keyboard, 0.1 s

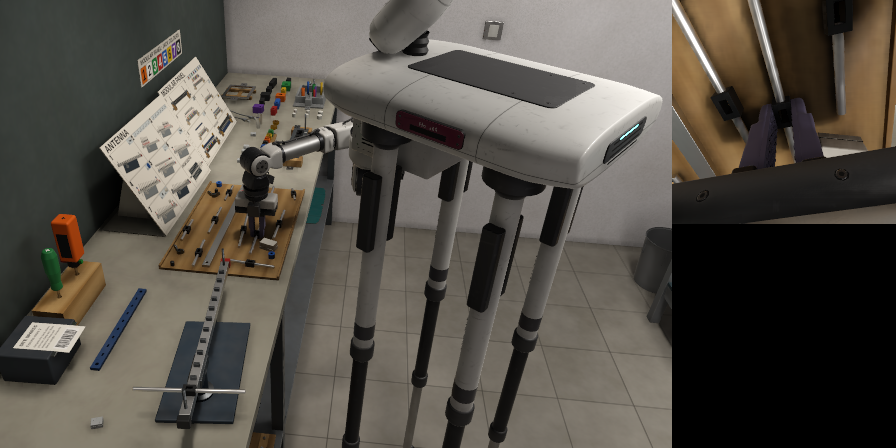R -186 894 1368, -1 100 0, 100 1 -9, 15. Base. Camera 917, 2 53 85, 100 -4 0

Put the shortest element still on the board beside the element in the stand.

> r9 x15
